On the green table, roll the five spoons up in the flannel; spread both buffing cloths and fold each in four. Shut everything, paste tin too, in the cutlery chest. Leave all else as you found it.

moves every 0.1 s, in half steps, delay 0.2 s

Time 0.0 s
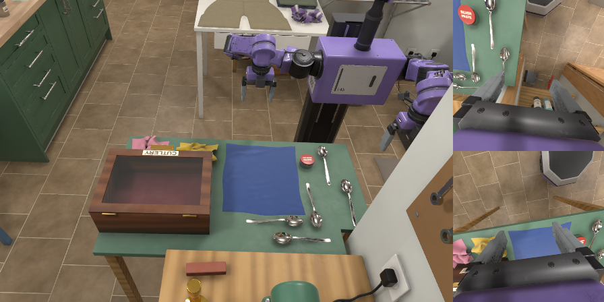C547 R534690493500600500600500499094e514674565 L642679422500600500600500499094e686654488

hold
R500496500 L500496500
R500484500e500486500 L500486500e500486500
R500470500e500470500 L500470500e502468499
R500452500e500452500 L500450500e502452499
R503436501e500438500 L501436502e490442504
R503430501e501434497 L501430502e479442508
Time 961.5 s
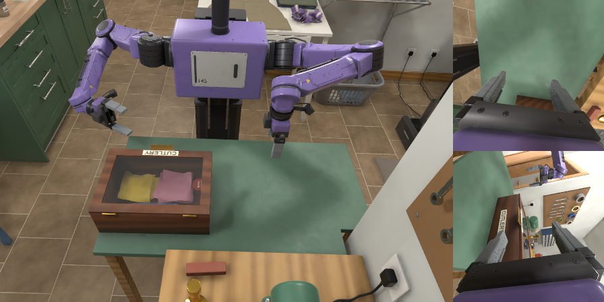C547 R418692459587500450500400501093e383664564 L544686429500600500500500400090e614629475

hold
hold
hold
hold
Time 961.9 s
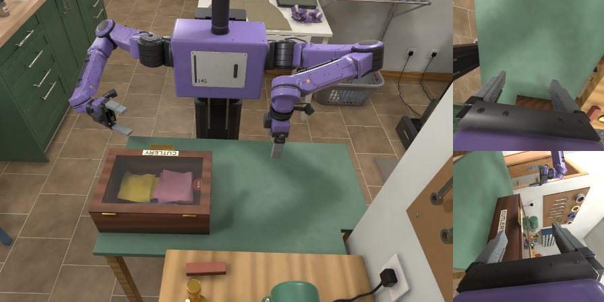C547 R418692459587500450500400501093e383664564 L544686429500600500500500400090e614629475

hold
hold
hold
hold
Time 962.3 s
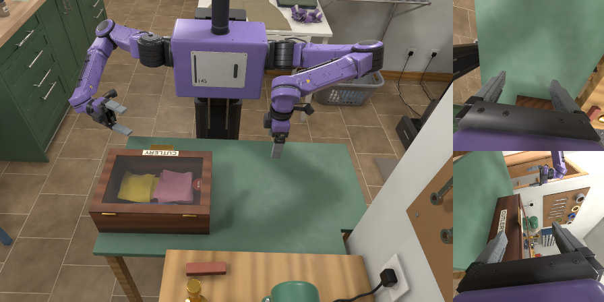C547 R418692459587500450500400501093e383665564 L544686429500600500500500400090e614629475

done
